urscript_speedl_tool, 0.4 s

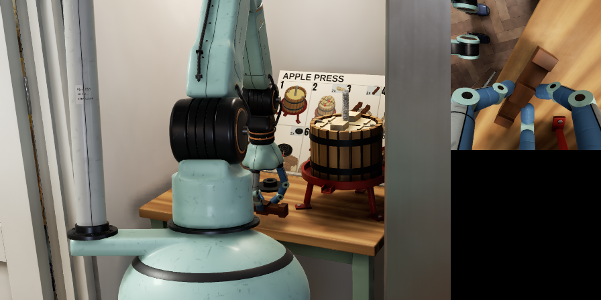R 56 652 1671, 0 100 1, 47 -1 88, 26, tips 0 -24 147, 15 12 145, -16 12 145. Base. Camera 1423, -2 30 95, 100 6 0

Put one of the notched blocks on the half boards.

speedl(in_tool([-0.032, 0.008, -0.238, 0.01, -0.01, -0.07]), a=5)
rq_move(235)
set_thumb([0.000, 0.000, 0.000])
set_index([0.000, 0.000, 0.000])
set_middle([0.000, 0.000, 0.000])
set_base([0.000, 0.000, 0.000])
